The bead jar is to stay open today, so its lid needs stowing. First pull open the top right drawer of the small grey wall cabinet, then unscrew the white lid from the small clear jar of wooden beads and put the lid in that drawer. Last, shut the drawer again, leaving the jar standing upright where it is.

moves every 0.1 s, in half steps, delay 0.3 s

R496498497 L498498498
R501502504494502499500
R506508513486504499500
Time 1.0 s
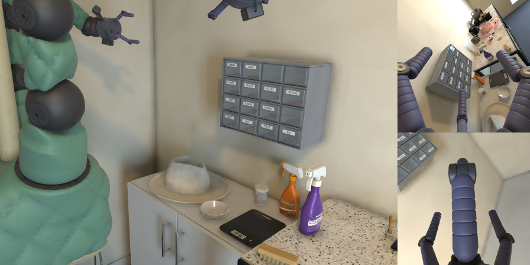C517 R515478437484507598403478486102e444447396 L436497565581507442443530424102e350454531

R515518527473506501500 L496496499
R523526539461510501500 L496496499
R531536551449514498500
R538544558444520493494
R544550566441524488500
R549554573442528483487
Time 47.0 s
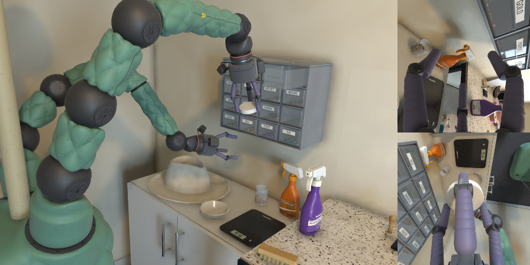C517 R540550501523595521473527407061e467493422 L535605555589524538522403509082e424525532

R496444501e505448507 L498442500e502450500
R496440499e505446505 L498438500e502448500
R496438499e505446505 L496438499e502446500
R496444499e505448505 L496444499e504450503
R496444501e505450507 L496446499e504452503
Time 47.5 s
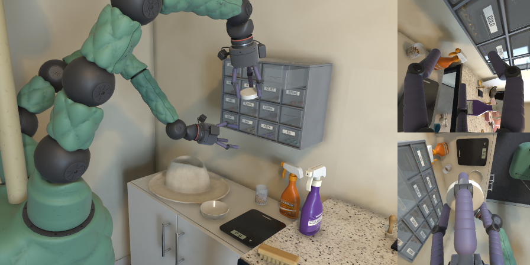C517 R540538501523595521473527407061e467482422 L535594555589524538522403509082e424513532

R496444501e505450507 L498444502e504452503
R496440499e505450507 L498440502e502450500
R496440499e505448505 L496440501e502448500
R496442499e505448505 L496442499e502450500
R496444499e505448505 L496444499e504450501
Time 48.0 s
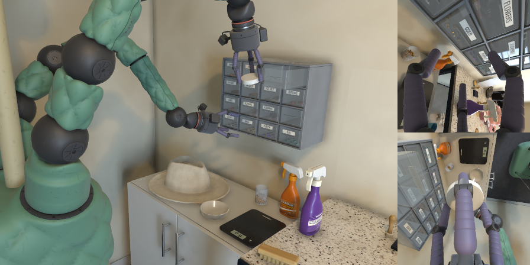C517 R540527501523595521473527407061e467470422 L535583555589524538522403509082e424502532

R496444501e505448507 L498442500e504450501
R496442499e505446505 L498442500e504448503
R496448499e505448505 L496448499e506454503
R496458499e505452505 L496458499e507462503
R496470501e505466507 L496468501e505476505
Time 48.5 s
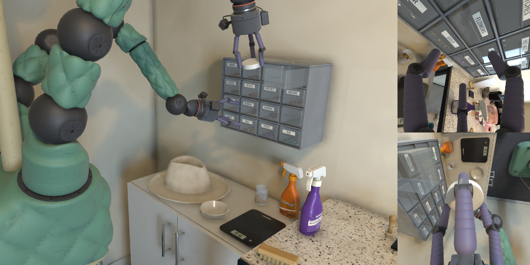C517 R540515501523595521473527407061e467456422 L535570555589524538522403509082e424488532

R496478501e505480505 Le504484503
hold
hold
hold
hold
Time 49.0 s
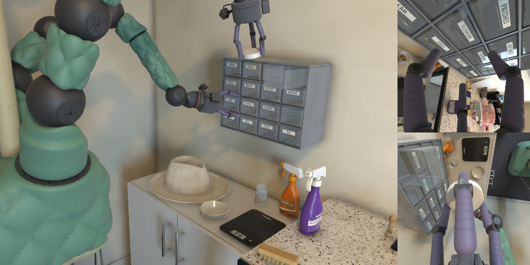C517 R540509501523595521473527408061e467449422 L535565555589524538522403509082e425482532

hold
L496494499
R498496502
R512496511
R528494522
R552494537
R570494550
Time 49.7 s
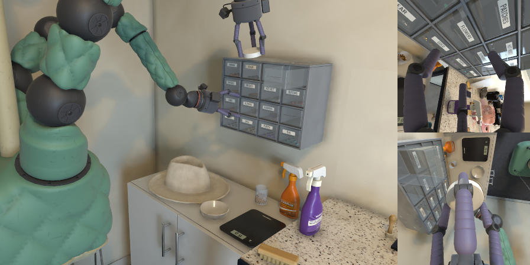C517 R540509501523595521473527408061e467449423 L535565555589524538522403509082e425482532

R585500564
R592508571
R586518572
R576524568
R559522554
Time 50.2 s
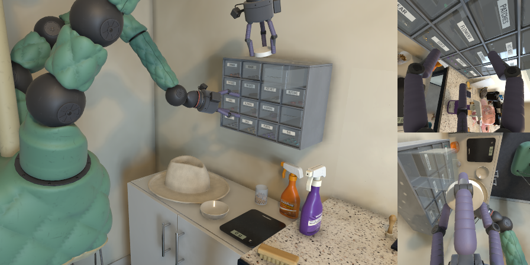C517 R551508509522595521473526407061e476455433 L535565555589524538522403509082e425482532

R541518541
R522510523
hold
R500498502
hold
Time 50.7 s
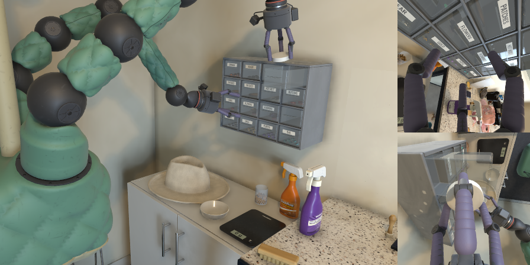C517 R567513522522595520473526407061e488471452 L535565555589524538522403510082e424482532

hold
hold
hold
R498510502
R501526504
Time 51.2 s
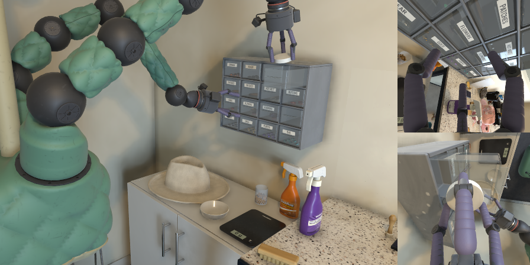C517 R569514523523595521473527408061e489474454 L535564555589524538522403509082e424482532

R504542509
R508548512
R508550512
R508550512
R506546509
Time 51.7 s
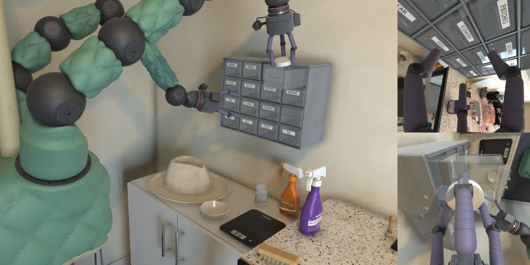C517 R569518524523595521473527407061e490475455 L535565555589524538522403509082e424482532

R507540507
R503532507
R501524504
hold
hold
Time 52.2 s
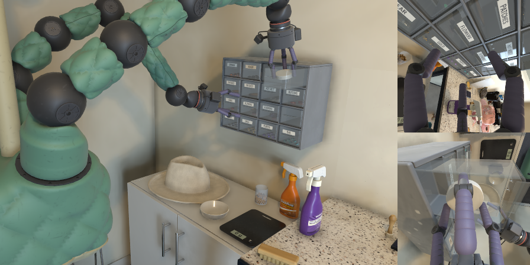C517 R572528527523595521473527407061e492479456 L535565555589524538522403509082e424482532

hold
hold
hold
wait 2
R494496499
hold
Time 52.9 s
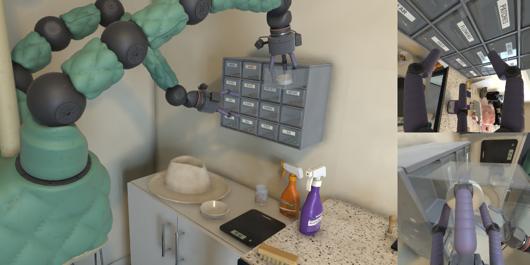C517 R573532527523595521473527408061e492480456 L535565555589524538522403509082e424482532

hold
R494496499500500500510
R494498499500500500506
hold
R494498501
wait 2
R496494497
R494488497
R491478494500500500508
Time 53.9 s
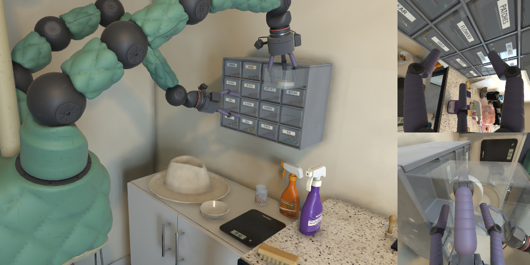C517 R572532527523595521473527407067e492480456 L535565555589524538522403509082e424482532

R487462491
R482448488
R478440488
R478434488
R478434488
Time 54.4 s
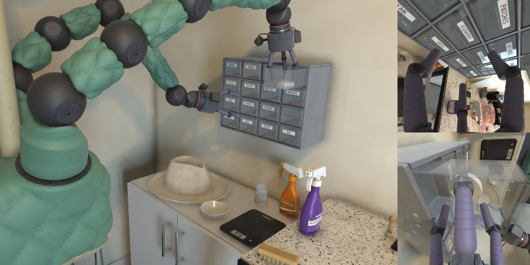C517 R572527526523595521473527408067e491478456 L535565555589524538522403509082e424482532

R480438488
R484454489
R489472492
hold
hold
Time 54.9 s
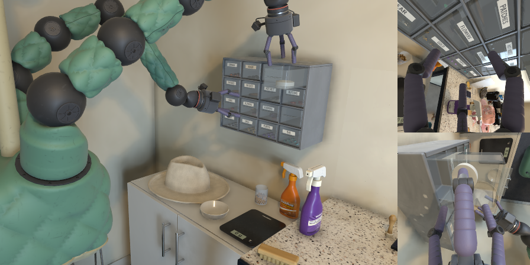C517 R568515524523595521473527408075e489474455 L535565555589524538522403509082e424482532

hold
hold
R493496497500500498477
R482494486505500495500
R469488471508500489460
R452482452513500484460
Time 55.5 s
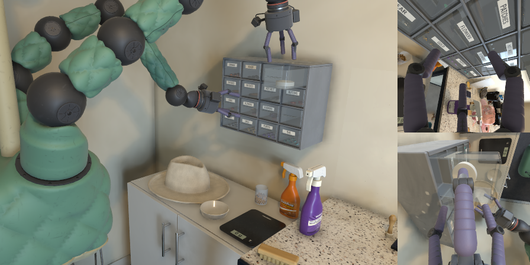C517 R568514524523595521473527407075e489474455 L535565555589524538522403509082e424482532

R439480437516500481460
R429480427520500480462
R425484424521500478500
R436512432523500478500
R449546449521500478500
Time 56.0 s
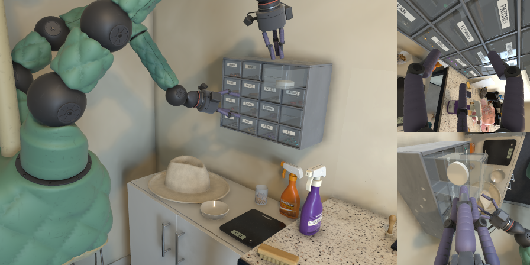C517 R561512516531591528476536410011e481460440 L535564555589524538522403509082e424482532

R476574477518500481500
R501582504515498485500
R524562525510498490500
R533534537
R535508538
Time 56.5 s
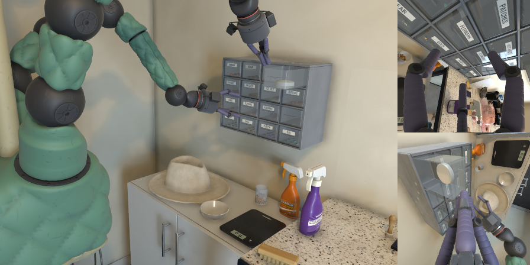C517 R551519505545580541482552417002e466450417 L535564555589524538522403509082e425482532

R532498533
R532494533
R538496536
R545496543
R549496550
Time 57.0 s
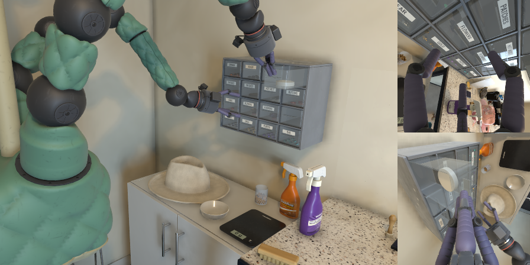C517 R559525511547577543485556418002e472453422 L535565555589524538522403509082e425482532

R553496551
R553496553
R550496548
R544496545
R537496538
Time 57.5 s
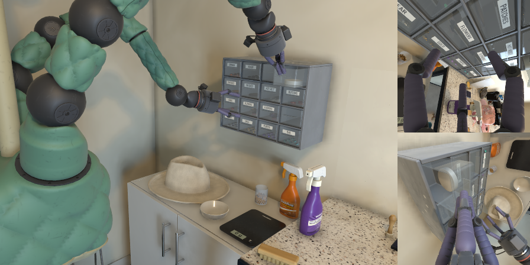C517 R569525521547577543485555418002e479459432 L535565555589524538522403509082e425482532

R531496530
R522496523
R515496517
hold
hold
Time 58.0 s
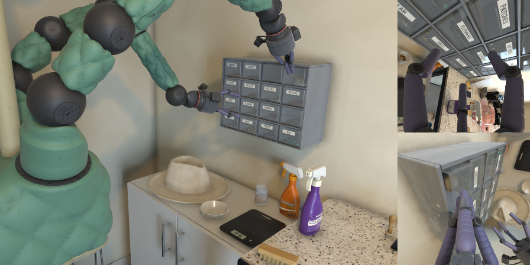C517 R578525530547577543485556418002e486466442 L535565555589524538522403509082e424482532

hold
R484494489
R470490478500502498510
R453486460500502500507
R437482447500500500540
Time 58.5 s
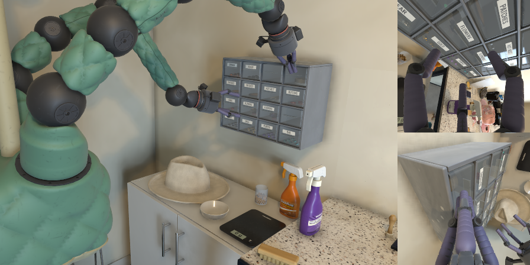C517 R580525531547577544485556418002e488469444 L535564555589524538522403509082e424482532

R423480434500500500538
R416480429500500500540
R418482431500500500540
R425482436500500500540
R439486449498500502531
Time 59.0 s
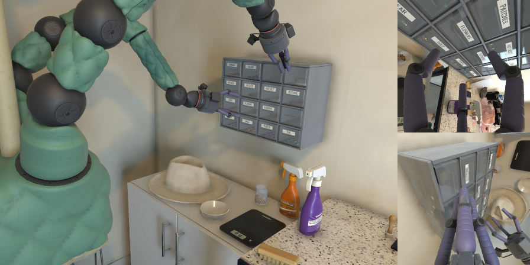C517 R568522520548576544485556419023e478458431 L535564555589524538522403509082e424482532

R452488462
R470492478
hold
hold
hold
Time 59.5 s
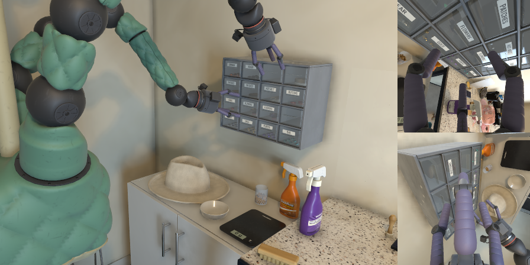C517 R557520510548576543484556419069e470452421 L535565555589524538522403509082e425482532

hold
hold
hold
hold
hold
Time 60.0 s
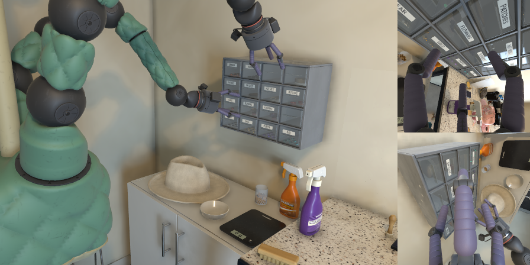C517 R556520509547577543484555418072e469452420 L535565555589524538522403509082e425482532

hold
hold
hold
hold
hold
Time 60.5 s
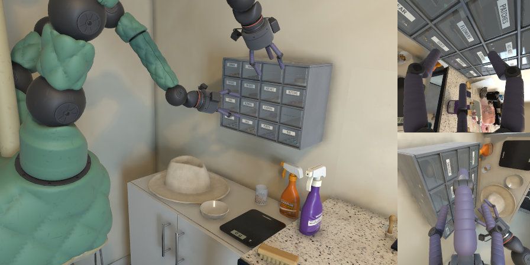C517 R556520509547577543484555418072e469452420 L535565555589524538522403509082e425482532

done
